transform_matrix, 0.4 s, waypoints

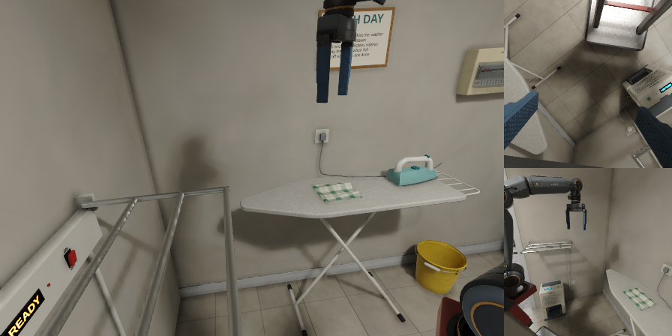R 406 -217 1455, 0 0 -100, 0 100 0, 128. Camera 173 415 1535, 58 -71 -39, -79 -61 -6
matrix: -1.000 0.000 0.000 0.406 0.000 1.000 0.000 -0.217 0.000 0.000 -1.000 1.455; gripper: 0.128

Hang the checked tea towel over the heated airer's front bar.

matrix: -1.000 0.017 0.011 0.408 0.017 1.000 -0.005 -0.231 -0.012 -0.004 -1.000 1.443
